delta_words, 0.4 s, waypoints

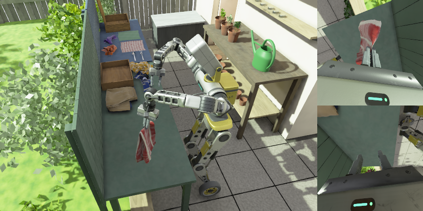R -51 998 1361, -15 92 -37, 97 21 14, 45. L -100 947 888, -19 96 -18, -92 -11 37, 4. Base. Camera 2112, -2 66 75, 100 3 0

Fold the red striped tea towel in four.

R right 7 down 17 near 38 tipnear 12 cw 9 tipright 5 L right 0 open 2 B500500500
